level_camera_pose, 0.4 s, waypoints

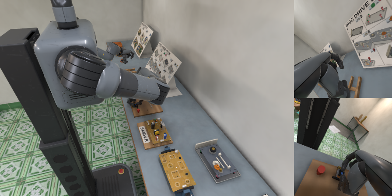R -79 691 857, -2 100 0, -100 -2 8, 3, tips 17 31 108, 25 57 109, 6 44 68, -13 41 60. L -146 564 1274, 11 94 32, -53 33 -78, 20, tips 17 -21 108, 26 -71 109, 6 -44 74, -13 -40 66. Base. Camera 714, 0 60 80, 100 0 0
R480673464498600500400498508003t500500500i500500500m500500500r500500500 L463641569511594532447533422020t500500500i500500500m500500500r500500500 B500500500

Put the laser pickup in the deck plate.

R480666465498600500400498508000t501509496i499492496m500501497r500502497 L463641568511594533447533422020
